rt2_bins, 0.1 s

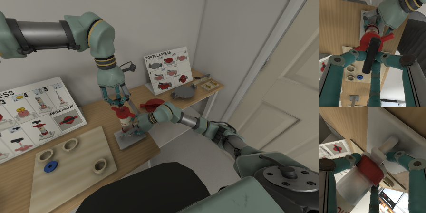R 502 -11 53, 32 72 -61, -92 8 -38, 61, tips 0 -33 146, 31 18 147, -37 28 148. L 496 3 263, 0 0 -100, -62 -79 0, 13, tips 0 13 143, 15 -12 145, -11 1 142. Base. Camera 102 -29 574, 68 -25 -69, -35 -94 0

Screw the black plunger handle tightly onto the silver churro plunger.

0 128 128 128 128 128 128 173 128 128 128 128 128 128 128 128 128 128 128 128 128 128 94 255 128 128 128 129 129 128 128 127 129 128 128 128
